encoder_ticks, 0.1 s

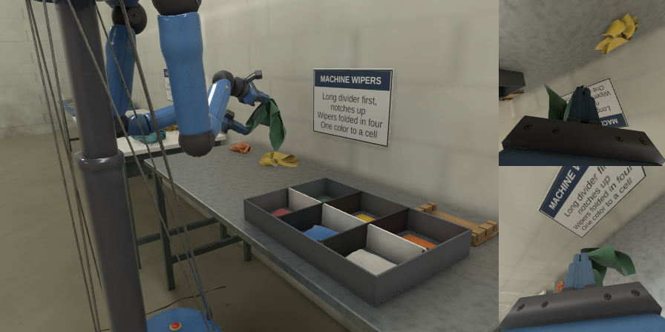R joints -45 2 121 -35 -62 -107, 520 65 356, 91 19 -36, -8 -79 -61, 2. L joints 1 -22 124 17 -46 -52, 483 173 220, 83 -20 -53, 47 76 45, 2. Torso joints 815. Base. Camera -281 -1105 512, 50 82 -29, 85 -53 -5
1535,2068,3421,1647,1338,825,2,2055,1801,3453,2245,1528,1456,2,815,0,0,2048

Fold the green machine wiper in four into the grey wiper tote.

1521,2055,3412,1609,1389,784,0,2057,1775,3426,2325,1617,1450,0,815,0,0,2048
